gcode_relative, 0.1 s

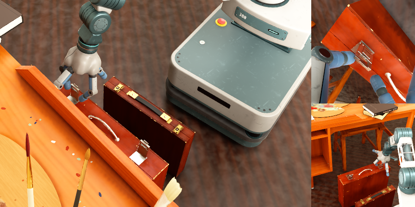R 651 -310 385, 33 -4 -94, 12 99 0, 44, tips 0 -31 157, 124 0 138, 0 32 157, -124 0 138. Camera 1275 294 1459, -55 -28 -79, -57 82 10

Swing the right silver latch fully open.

G91 G1 X-1.4 Y-0.5 Z-0.1 A0.0 B0.0 C0.0 S44.0
